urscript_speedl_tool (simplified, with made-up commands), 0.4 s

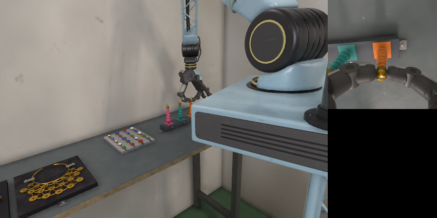R 126 342 1145, -1 100 0, 88 1 48, 12, tips 0 -20 158, 30 112 168, 0 15 160, -30 112 166. Base. Camera 457, -2 31 95, 100 7 0

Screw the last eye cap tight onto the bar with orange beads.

speedl(in_tool([-0.004, -0.002, -0.001, 0.00, 0.00, 1.94]), a=5)
rq_move(240)
set_thumb([0.000, 0.000, 0.000])
set_index([0.000, 0.000, 0.000])
set_middle([0.000, 0.000, 0.000])
set_ring([0.000, 0.000, 0.000])
set_base([0.000, 0.000, 0.000])
